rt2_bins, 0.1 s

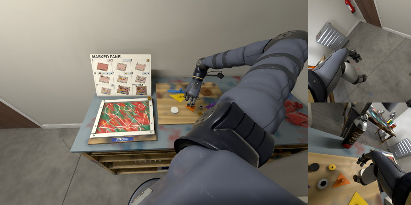R 253 -541 982, 1 -1 -100, -28 96 -1, 38, tips 15 20 124, 24 73 125, 6 73 126, -10 40 66, -21 39 60. L 542 403 1183, -7 -3 -100, -85 -52 8, 52, tips 15 -13 124, 24 -80 125, 6 -80 125, -10 -40 66, -21 -40 59. Base. Head -46 49. Camera 104 -56 1498, 46 -47 -75, -72 -70 0

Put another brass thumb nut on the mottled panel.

0 112 121 123 128 128 128 155 128 128 128 128 128 128 128 128 128 128 128 128 128 128 128 128 128 128 128 128 128 118 128 128 128 128 128 128 128 128 128 128 128 128 128 128 128 128 128 128 128 128
